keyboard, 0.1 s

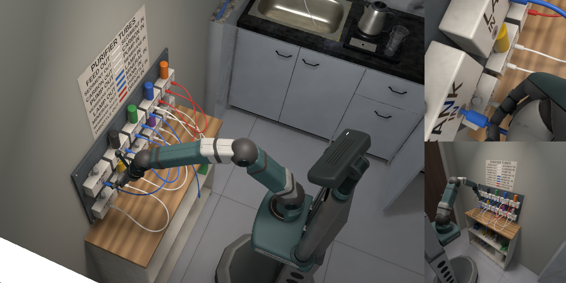R -304 1433 816, -72 54 -44, 19 76 62, 0, tips 17 38 107, 19 53 108, 7 45 62. Base. Camera 2517, 5 80 60, 100 -6 0

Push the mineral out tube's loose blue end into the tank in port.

> a2 w1
